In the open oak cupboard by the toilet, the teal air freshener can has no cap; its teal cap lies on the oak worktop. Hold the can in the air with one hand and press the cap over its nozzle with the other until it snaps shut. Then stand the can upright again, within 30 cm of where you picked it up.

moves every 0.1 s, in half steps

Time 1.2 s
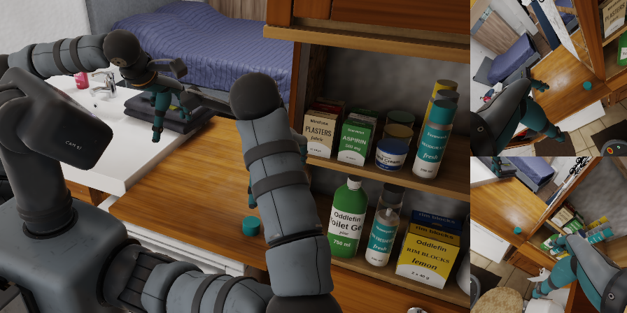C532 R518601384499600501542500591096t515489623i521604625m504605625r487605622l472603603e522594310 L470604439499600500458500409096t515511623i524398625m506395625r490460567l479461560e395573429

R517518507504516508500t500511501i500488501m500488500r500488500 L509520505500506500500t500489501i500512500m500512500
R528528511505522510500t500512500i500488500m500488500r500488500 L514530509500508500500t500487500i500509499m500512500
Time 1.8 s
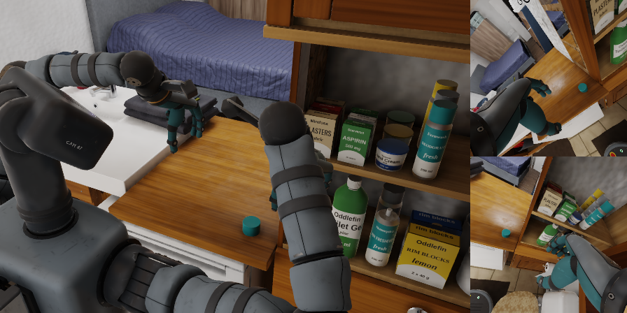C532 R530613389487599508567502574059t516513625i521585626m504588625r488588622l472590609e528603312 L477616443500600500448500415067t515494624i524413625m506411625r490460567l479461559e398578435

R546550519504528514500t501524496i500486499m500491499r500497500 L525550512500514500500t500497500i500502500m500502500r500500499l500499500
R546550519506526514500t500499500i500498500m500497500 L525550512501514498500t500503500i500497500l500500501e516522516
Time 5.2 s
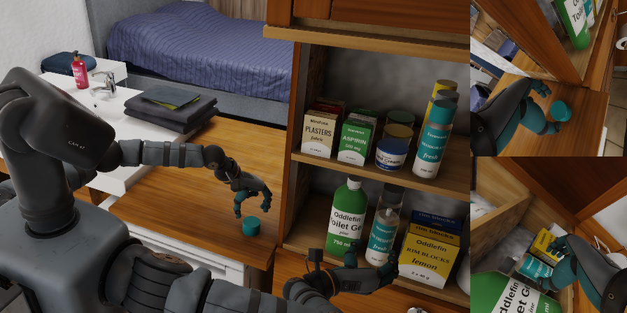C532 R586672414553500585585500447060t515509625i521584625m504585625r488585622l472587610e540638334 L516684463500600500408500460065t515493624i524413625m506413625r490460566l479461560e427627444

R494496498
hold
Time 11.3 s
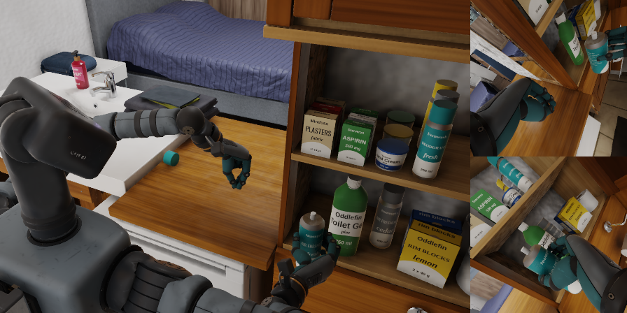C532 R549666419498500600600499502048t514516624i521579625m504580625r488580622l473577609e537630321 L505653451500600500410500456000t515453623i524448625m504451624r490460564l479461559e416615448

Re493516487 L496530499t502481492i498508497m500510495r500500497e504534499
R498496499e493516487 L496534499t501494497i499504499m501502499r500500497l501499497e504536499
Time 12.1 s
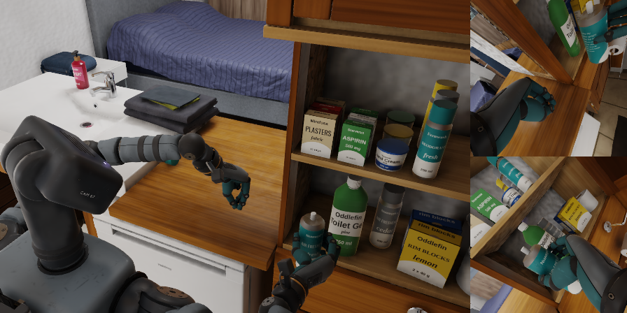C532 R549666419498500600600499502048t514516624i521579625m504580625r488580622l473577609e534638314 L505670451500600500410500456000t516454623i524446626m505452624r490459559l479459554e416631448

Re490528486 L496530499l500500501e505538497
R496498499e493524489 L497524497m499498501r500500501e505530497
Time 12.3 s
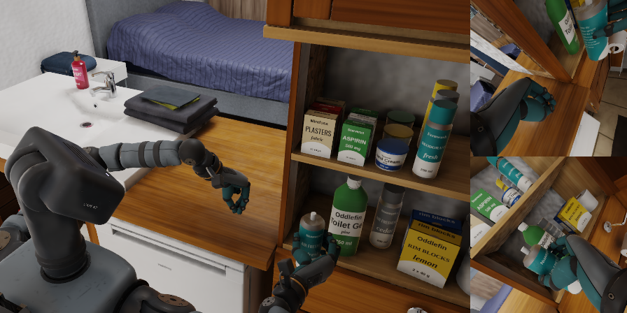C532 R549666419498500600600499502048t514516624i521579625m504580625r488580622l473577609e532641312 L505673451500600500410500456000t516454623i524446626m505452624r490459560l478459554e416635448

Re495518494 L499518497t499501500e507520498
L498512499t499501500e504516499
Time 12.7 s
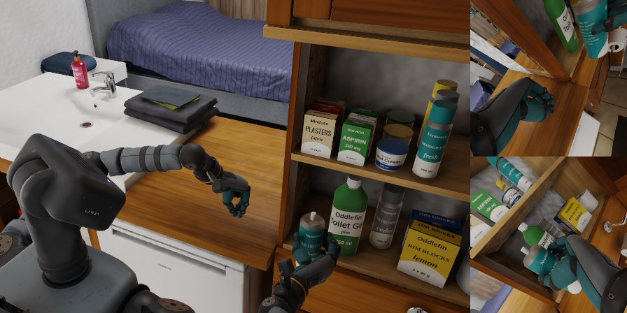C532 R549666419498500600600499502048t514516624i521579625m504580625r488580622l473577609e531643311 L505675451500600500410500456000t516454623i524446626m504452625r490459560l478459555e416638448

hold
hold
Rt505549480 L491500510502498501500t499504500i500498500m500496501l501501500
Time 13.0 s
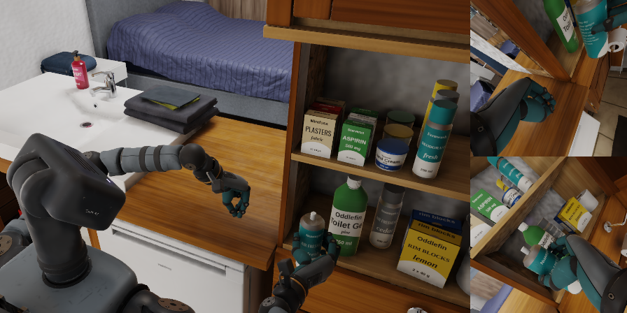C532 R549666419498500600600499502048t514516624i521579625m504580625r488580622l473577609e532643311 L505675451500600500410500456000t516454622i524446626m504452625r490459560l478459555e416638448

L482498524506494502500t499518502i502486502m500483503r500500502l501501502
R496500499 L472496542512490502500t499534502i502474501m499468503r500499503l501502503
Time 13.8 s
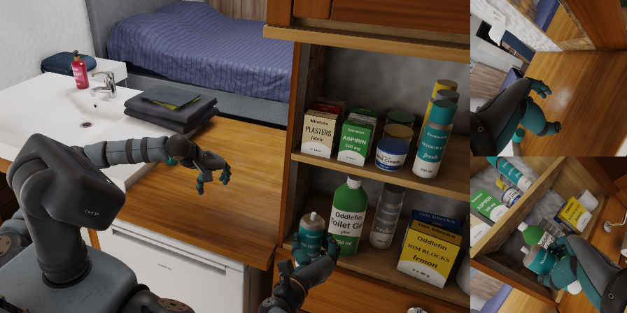C532 R549666419498500600600499502048t515516624i521579625m504580625r488580622l473577609e532644311 L487674483491596525423509437064t515493624i524414626m506414626r490459566l479461560e406636451

L445498587522480505500t500499501i500501500m501501500
L445502587522480505500
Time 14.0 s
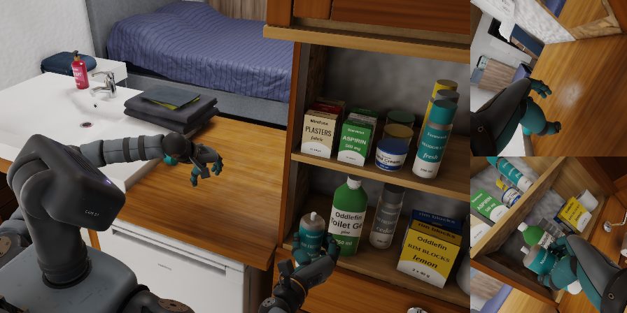C532 R549666419498500600600499502048t515516624i521579625m504580625r488580622l473577609e531644311 L482674490488595530427511433064t515493624i524414626m506414626r490460566l479461560e403636451

L447508588523480505500
L447514588523480505500
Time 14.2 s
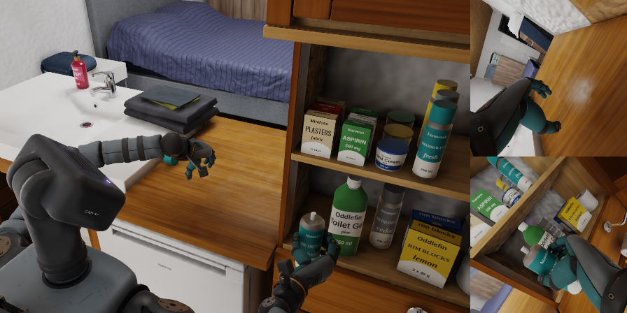C532 R549666419498500600600499502048t515516624i521579625m504580625r488580622l473577609e531644311 L475675503482591538433517428062t515492625i524415626m506415625r490460566l479461560e401637452

L446520586522482505500
L446520586522482505500
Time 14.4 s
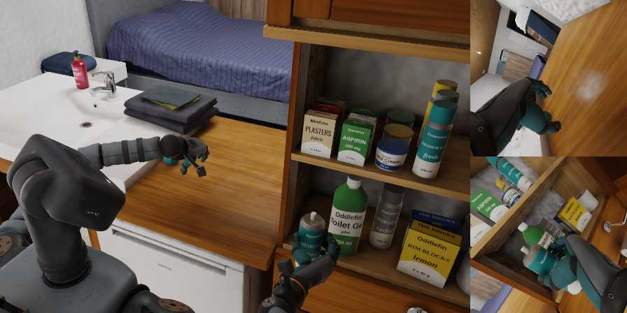C532 R549666419498500600600499502048t515516624i521579625m504580625r488580622l473577609e531644311 L469677513478587544438522425062t515492625i524415626m506415625r490460566l479461560e400639453

L446522586522480505500e510518503
L448522584522480505500
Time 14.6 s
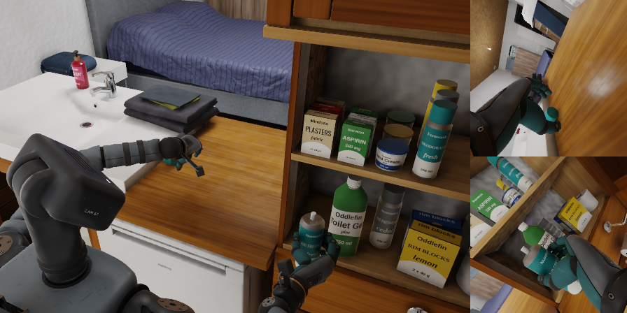C532 R549666419498500600600499502048t515516624i521579625m504580625r488580622l473577609e531644311 L464680523472583549443527422062t515492625i524415626m506415625r490460566l479461560e401641453

L451520583522482505500
L453520575520484504500
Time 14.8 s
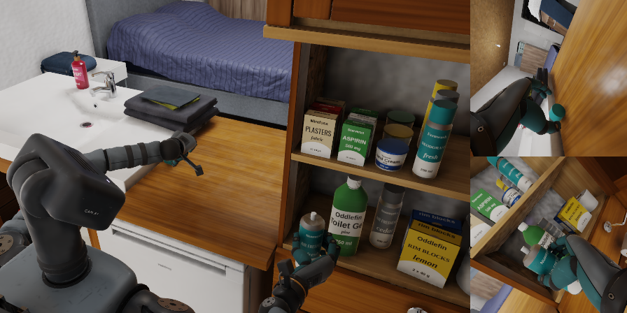C532 R549666419498500600600499502048t515516624i521579625m504580625r488580622l473577609e531644311 L458682533467578553448532421062t515492625i524415626m506415625r490460566l479461560e402644453

L459516563518486504500
L472512543514490502500
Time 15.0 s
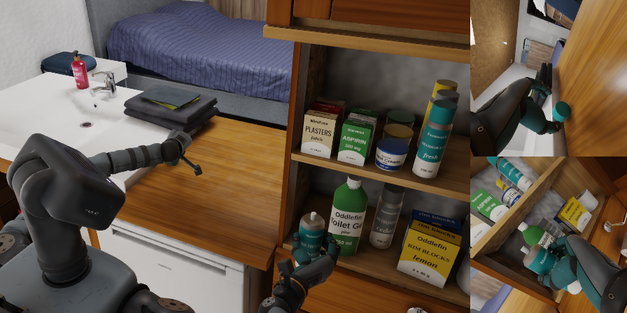C532 R549666419498500600600499502048t515516624i521579625m504580625r488580622l473577609e531644311 L454683540464575555452536420062t515492625i524415626m506415625r490460566l479461560e405647453

L483506526508494502500
L490502512504496501500
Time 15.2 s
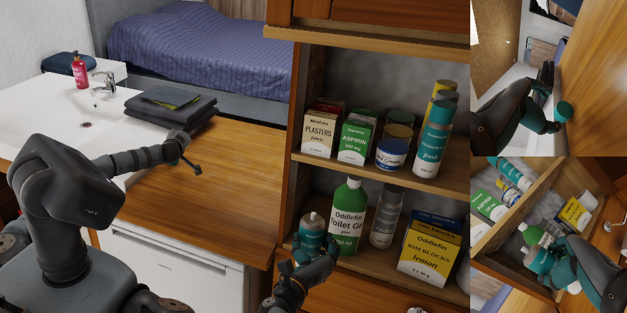C532 R549666419498500600600499502048t515516624i521579625m504580625r488580622l473577609e531644311 L453684542462573556453537420062t515492625i524415626m506415625r490460566l479461560e407649453

hold
hold
hold
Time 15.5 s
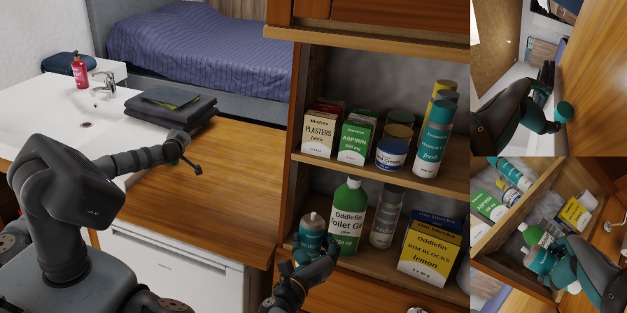C532 R549666419498500600600499502048t515516624i521579625m504580625r488580622l473577609e531643311 L453684543462573557453537420062t515492625i524415626m506415625r490460566l479461560e408649452

hold
L493508502
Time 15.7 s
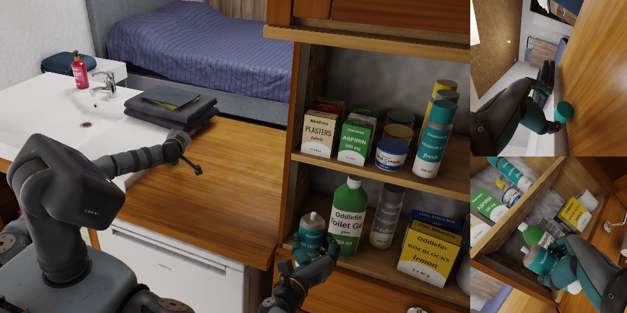C532 R549666419498500600600499502048t515516624i521579625m504580625r488580622l473577609e531644311 L453684543462573557453537420062t515492625i524415626m506415625r490460566l479461560e408649452

L489516509
L485524514
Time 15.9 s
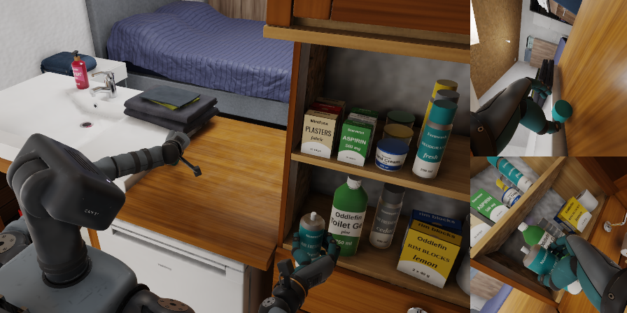C532 R549666419498500600600499502048t515516624i521579625m504580625r488580622l473577609e531644311 L452686544462573556453537420062t515492625i524415626m506415625r490460566l479461560e408651452

L484528516
L484530518
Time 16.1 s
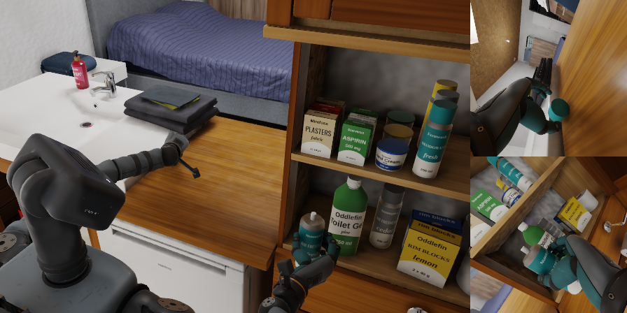C532 R549666419498500600600499502048t515516624i521579625m504580625r488580622l473577609e531644311 L451690547462573556453537420062t515492625i524415626m506415625r490460566l479461560e410653452

L482526517
L483524514
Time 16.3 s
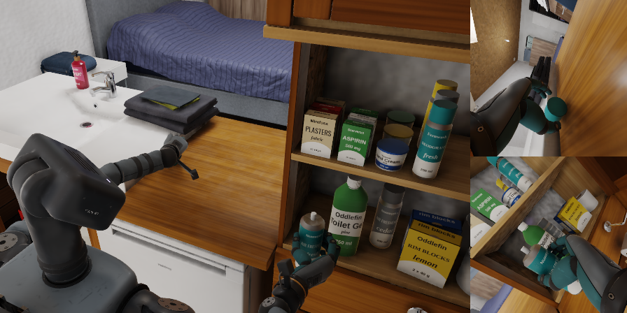C532 R549666419498500600600499502048t515516624i521579625m504580625r488580622l473577609e531644311 L449693549461573556453537420062t515492625i524415626m506415625r490460566l479461560e412655451

L484522512
L488518511
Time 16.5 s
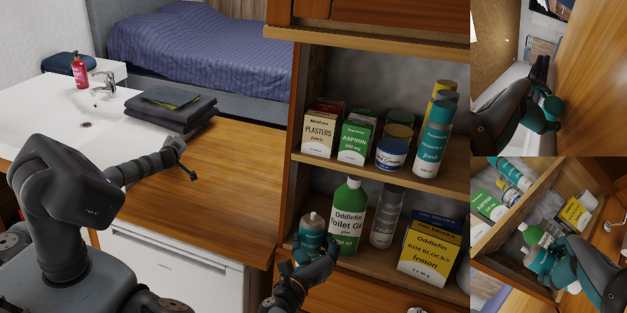C532 R549666419498500600600499502048t515516624i521579625m504580625r488580622l473577609e531644311 L448695551462573556453537420062t515492625i524415626m506415625r490460566l479461560e414658450

L489512507
Le515508492
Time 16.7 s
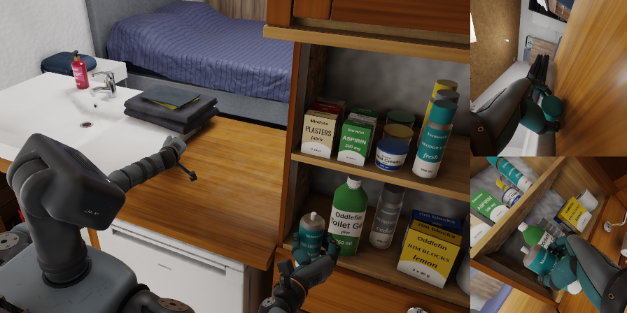C532 R549666419498500600600499502048t515516624i521579625m504580625r488580622l473577609e531643311 L448696552462573557453537420062t514492625i524415626m506415625r490460566l479461560e420660448

Re503504505 L491502495
hold
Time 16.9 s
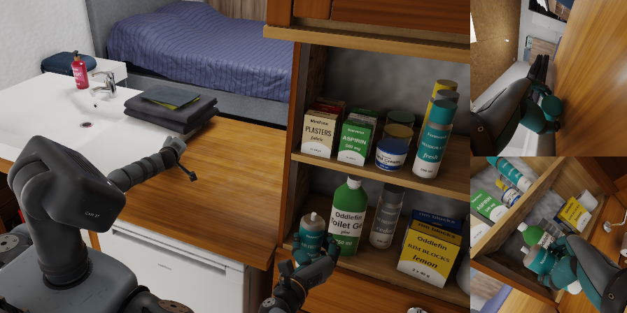C532 R549666419498500600600499502048t515516624i521579625m504580625r488580622l473577609e531644311 L448696552462573556453537420061t514491625i524415626m506415625r490460566l479461560e419660448

L491502495501500498500t501499500i500501500m500503500
Lt501497500i500503500m500505500
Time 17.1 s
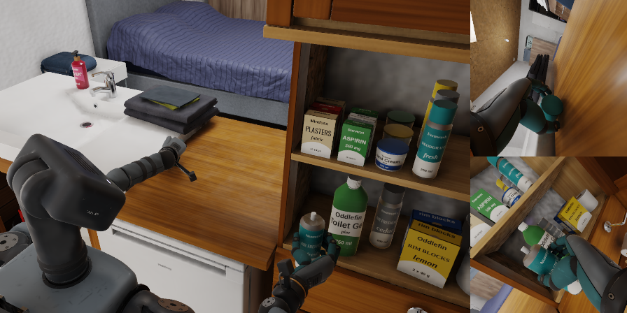C532 R549666419498500600600499502048t515516624i521579625m504580625r488580622l473577609e531644311 L447696552462573557453537420060t513490625i524415626m506416626r490460566l479461560e419659449

Lt502497500m500505500
Lt502496500i500504500m500505500
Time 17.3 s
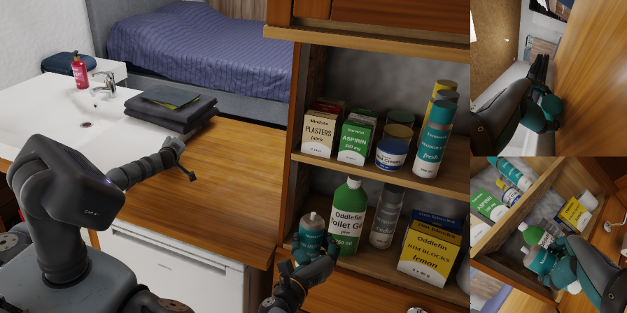C532 R549666419498500600600499502048t515516624i521579625m504580625r488580622l473577609e531644311 L447697552462573556453537420055t514488625i524417626m506419626r490460566l479461560e418659449

Lt501496500i500504500m500505500
Lt501496500i500504500m500505500
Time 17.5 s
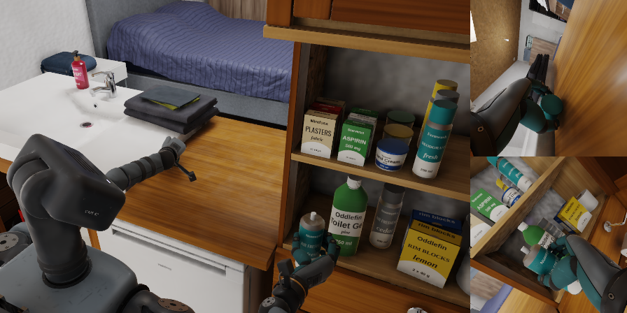C532 R549666419498500600600499502048t515516624i521579625m504580625r488580622l473577609e531644311 L447697552462573557453537420050t514486625i524420626m506422626r490460566l479461560e418659449

Lt501496500i500505500m500502500
Lt501501500i500506500m500500499
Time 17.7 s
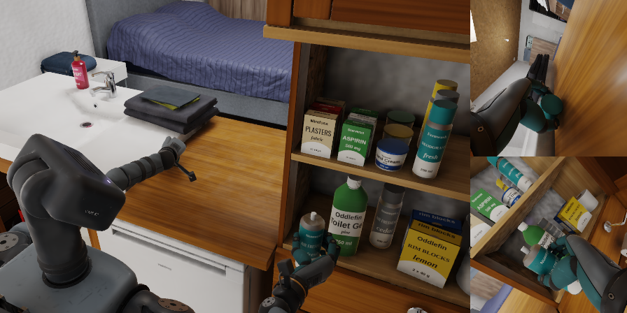C532 R549666419498500600600499502048t515516624i521579625m504580625r488580622l473577609e531644311 L447697552462573557453537420048t514486625i524423626m506422626r490460566l479461560e418659449

Li500506500
Li500507500
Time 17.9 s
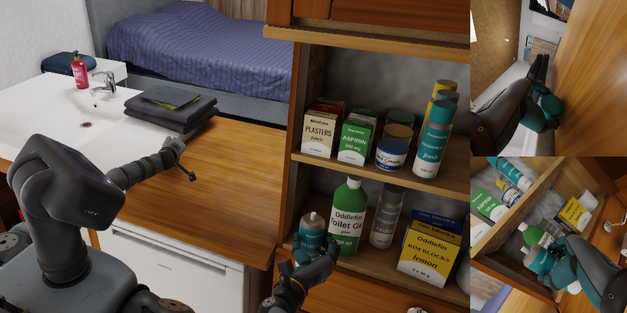C532 R549666419498500600600499502048t515516624i521579625m504580625r488580622l473577609e531644311 L447697552462573557453538420048t514486624i524426626m506422625r490460566l479461560e418659449

Lt501498500i500502499
Lt502479496i499510497m500509498r500500498l500500499
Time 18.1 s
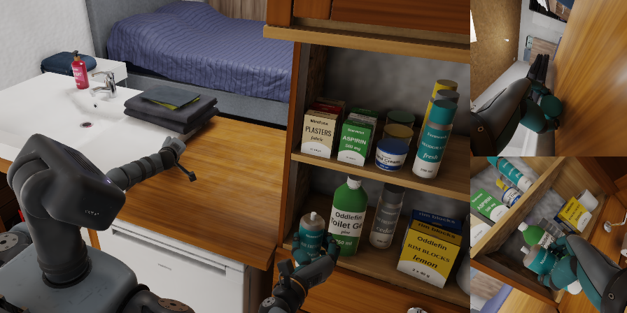C532 R549666419498500600600499502048t515516624i521579625m504580625r488580622l473577609e531644311 L447697552462573557453537420046t514486624i524428626m506422625r490460566l479461560e418659449

Rt505549480m500485497 Lt504461489i498518495m500518495r500500497l501500497
Lt505451481i497525492m499524492
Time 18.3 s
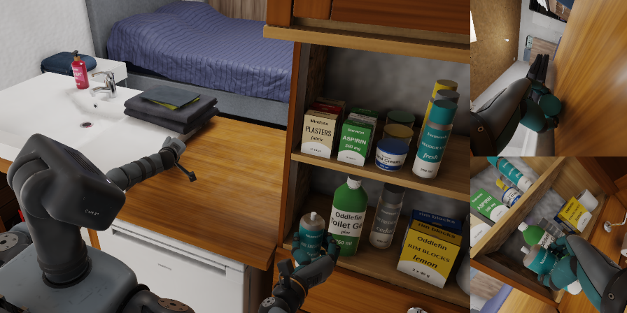C532 R549666419498500600600499502048t515516624i521579625m504580625r488580622l473577609e531644311 L447697552462573557453537420040t515481624i524429625m506424624r490460564l479461558e418659449

L495498494t505454482r500500497l501499497
Lt505453480i496526491m499526491r500500497l501499497
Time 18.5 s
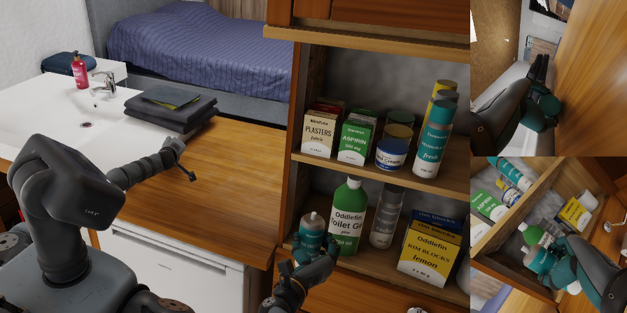C532 R549666419498500600600499502048t516516624i521579625m504580625r488580622l473576610e531644311 L447697552462573557453538420039t514481624i524430625m506424624r490460562l479461556e418659449

Lt505459485i497523493m500522493
Lt504466489i497519494m500519494r500500497l500500498
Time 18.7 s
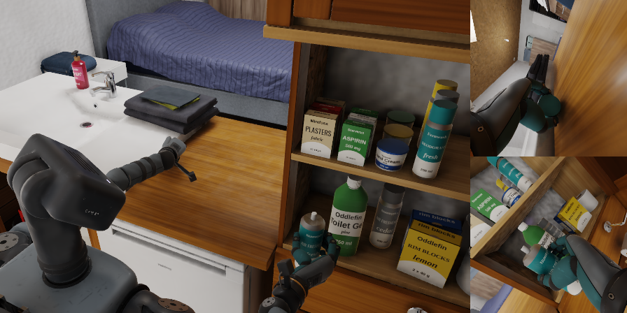C532 R549666419498500600600499502048t516516624i521579625m504580625r488579622l473576610e531643311 L447697552462573557453538420039t514481624i524430625m506425625r490460561l479460554e418659449

Li498519495l500500498
Lr500499497l500500498
hold
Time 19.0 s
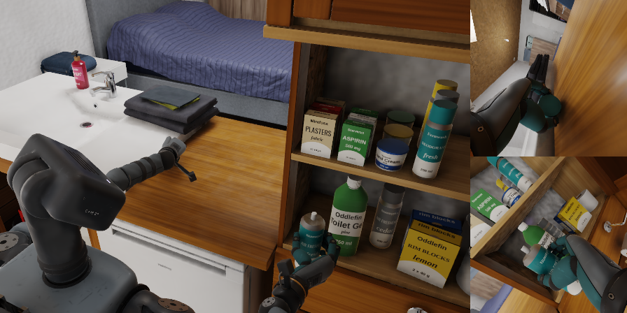C532 R549666419498500600600499502048t516516624i521579625m504580625r488579622l473576610e531643311 L447697552462573557453538420039t515482624i525430625m506425625r490460559l479460553e418659449

L496494492
L495488490t503465489r499499498l500499499
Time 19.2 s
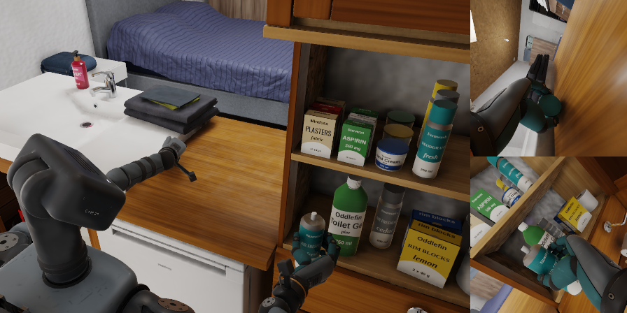C532 R549666419498500600600499502048t516516624i521579625m504580625r488579622l473576610e531643311 L448696552462573557453538420039t515482624i525430625m506425625r490459558l479460552e418659449

R494498500500498500500 L495480484
R487498502500494500500 L495470475
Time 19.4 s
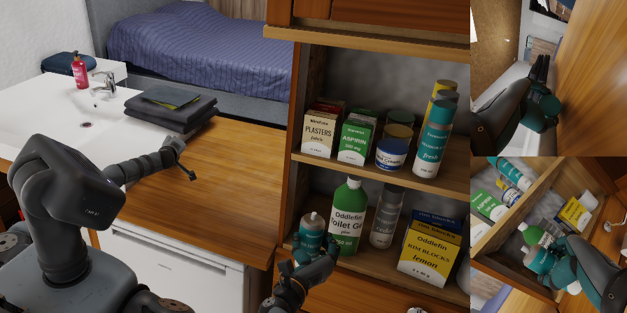C532 R549666419497500600600499503048t516516624i521579625m504580625r488579622l473576610e531643311 L447695551462573557453538420039t515482624i525430625m506425625r490458557l479459552e413655451

R475496507500486500500 L501458465497500495500
R461496511500480500500 L509448452493500487500r500498499l500499499
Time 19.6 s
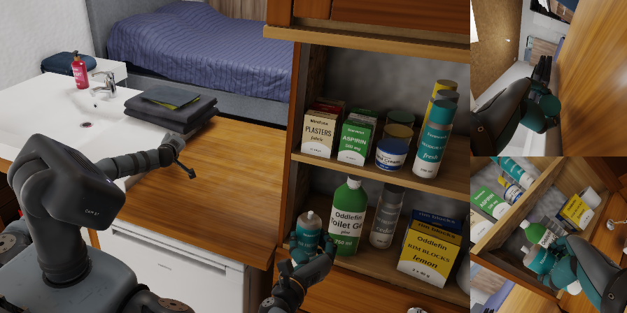C532 R546666420492500600600499508048t516516624i521579625m504580625r488579622l473576610e531643311 L448690547463574556454538420039t515482624i525430625m506425625r490458556l479459551e408650452

R449496515501474498500 L517444438490500480500t504463488i496520494m499520494
R441496519501468498500 L525444426485498474500t504458484i496522492m499522492e463448499
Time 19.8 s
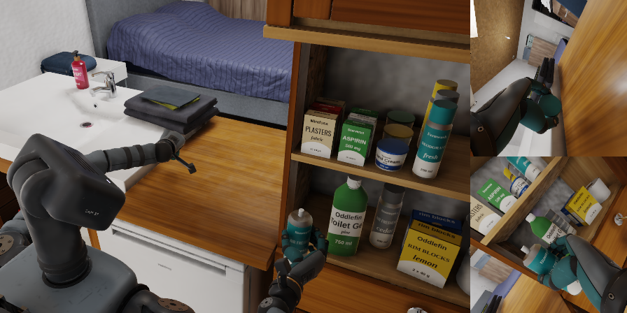C532 R541666422483500599599499517048t516516624i521579625m504580625r488579622l473576610e531643311 L450684541469578554457539419039t515482624i525430625m506425625r490457556l478458551e401644453

R436496522500464500500 L532442420481498469500t505454481i496525491m499524491e468450494
R436494524500464500500 L535442415479500466500t505452479m500525490
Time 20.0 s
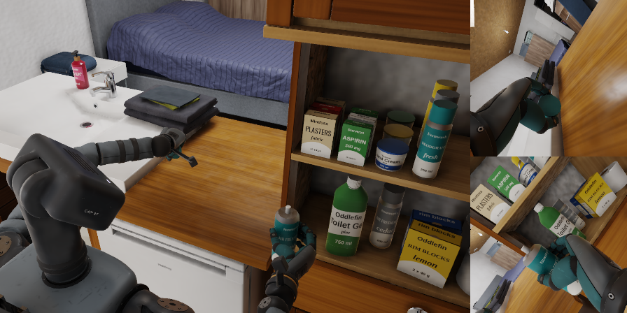C532 R534665424470500595595499530048t516516624i521579625m504580625r488579622l473576610e531644311 L454678532477585548462538416039t514481624i524430625m505425625r490457556l478458551e397638453

R436494524501464498500 L537442415479500466500i497526491
R436496524501464498500 L537442415479498466500
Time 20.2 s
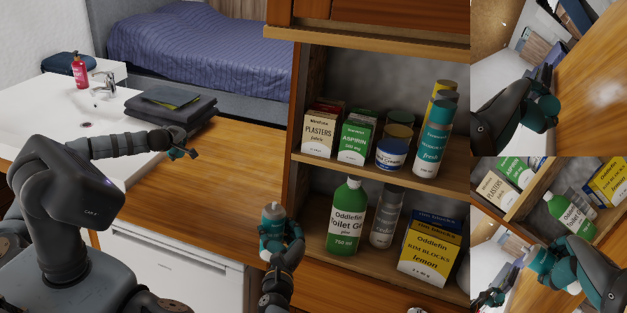C532 R526665427457500590590498543048t516516624i521579625m504580625r488579622l473576610e532645312 L458672523489590542466536413039t514481624i524430625m506425625r490457556l478458551e393634452

R435496526500468500500 L535444415479498466500
R435496528500472500500 L536444413479500466500e486474491
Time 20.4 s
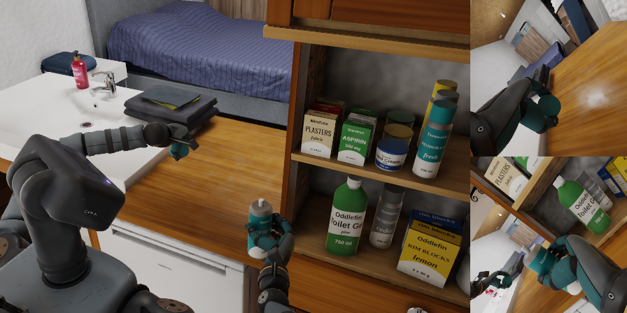C532 R521665429448500585585498552048t516516624i521579625m504580625r488579622l473576610e534648315 L461667516497593537471534411039t514481624i524430625m506425625r490457556l478458551e391631451

R436496530501474498500 L538446413480500464500e490474491
R437498533501478498500 L538448413480498464500
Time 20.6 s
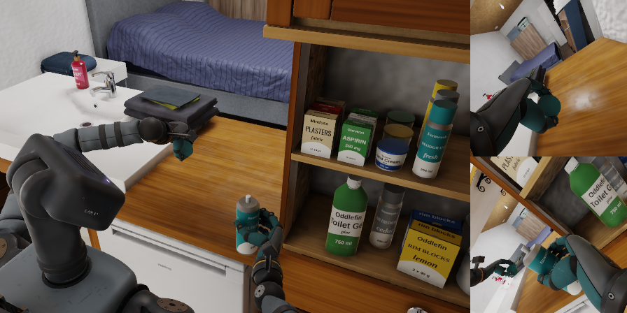C532 R512664433437500578578498563048t516516624i521579625m504580625r488579622l473576610e536651319 L467659504513595528476531408039t514481624i524430625m506425625r490457556l478458551e389628450

R441498534500482500500t503549480m501484496l501499500 L536452413478498464500
R444498531500484500500 L537458411478500464500
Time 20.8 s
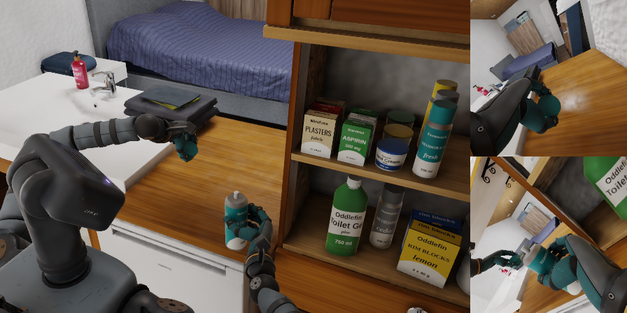C532 R505664437432500573573498568048t516516624i521579625m504580625r488579622l473576609e539654324 L472654494526594521481526405039t514481624i524430625m506425625r490457556l478458551e388626449

R454498525501488498500 L537462409480500464500
R467498517501492498500 L537462409480498462500
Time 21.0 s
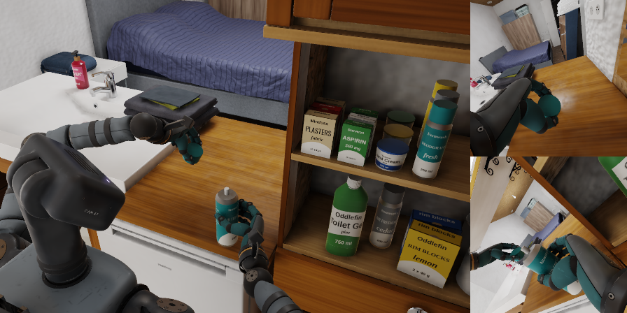C532 R500664440428500570570497572048t516516624i521579625m504580625r488580622l474576609e540658329 L477650484538591514484521403039t514481624i524430625m506425625r490457556l478458551e388626449

R479500508 L537462409479498462500e504490495
R489500503500498500500 L540464408479500462500t506455482i497524492m500524491e508490496
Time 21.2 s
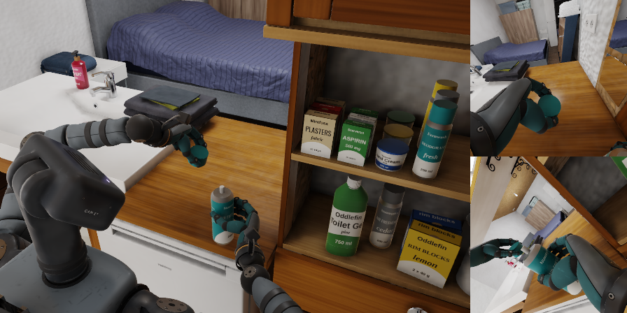C532 R497664441427501568568497573048t516516624i521579625m504580625r488580622l474576609e541659331 L482646473551586507488515402039t514481624i524430625m506425625r490457556l478458551e388624448

L539466410480500464500t505459485i497522493m500522492e513494498
L536470413479498466500t504465489i497518495m500519494e519496500
